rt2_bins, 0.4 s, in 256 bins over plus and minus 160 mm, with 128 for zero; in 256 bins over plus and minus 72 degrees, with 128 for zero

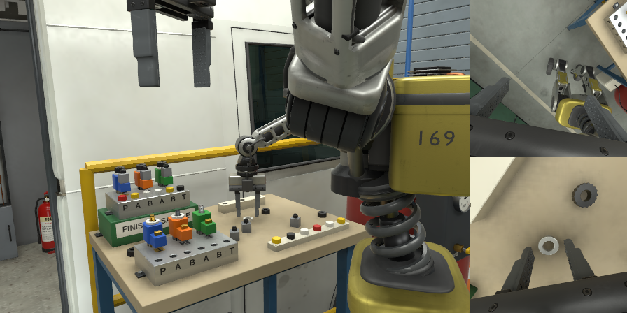R 380 -389 25, 0 0 -100, -94 -35 0, 45. L 225 257 412, 0 0 -100, 0 -100 0, 110. Base. Camera 0 643 391, 37 -91 -17, -93 -37 -2

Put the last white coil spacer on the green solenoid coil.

0 128 128 120 128 128 128 150 128 128 128 128 128 128 0 128 128 128
